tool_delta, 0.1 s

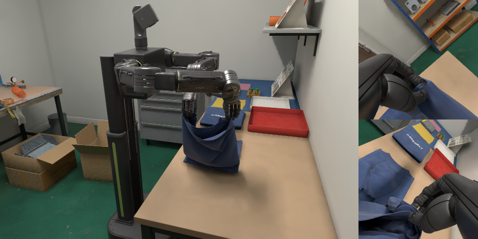R 193 407 1024, 0 100 0, 31 0 95, 1, tips 13 35 103, 18 49 105, 3 49 105, -11 42 102, -24 44 92. L 23 406 1080, -3 100 -8, 31 8 95, 0, tips 14 -39 102, 18 -50 105, 3 -46 104, -11 -43 102, -24 -45 92. Base. Camera 1496, -1 37 93, 100 2 0

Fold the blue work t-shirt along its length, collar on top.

R500501500500500500499t502519491i499487495m500493497r500500500l500500500 L500501500500500500501t502485493i499513495m500503498r500500500l500500500 B500497500
